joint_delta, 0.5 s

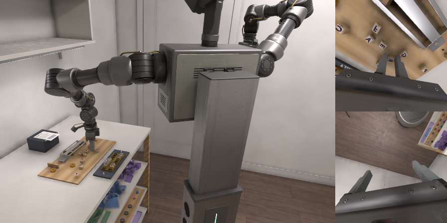R joints -18 135 23 113 -70 38 136, 419 -447 491, 0 0 -100, 0 100 0, 110. L joints 66 61 -106 92 -52 -12 24, 413 475 29, 0 0 -100, 100 -7 0, 21. Torso joints 866. Base. Camera -763 423 742, 87 -29 -39, -29 -95 4

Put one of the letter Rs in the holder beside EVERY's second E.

R501499499501500500500500 L528523512545459496526492 B500500500
